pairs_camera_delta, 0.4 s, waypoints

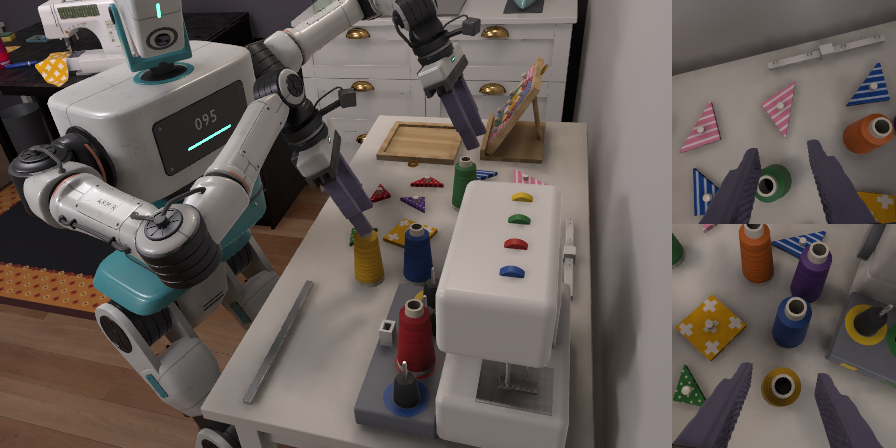R 48 -16 1014, 52 72 46, -6 57 -82, 61. L 264 -168 1121, 48 80 35, -41 56 -72, 46. Base. Camera 703, -11 -82 -56

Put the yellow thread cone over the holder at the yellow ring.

R: position x=+7 y=+46 z=+31 | L: position x=+0 y=+0 z=+0 | base forward=+0 left=+0 turn_left=+0.0
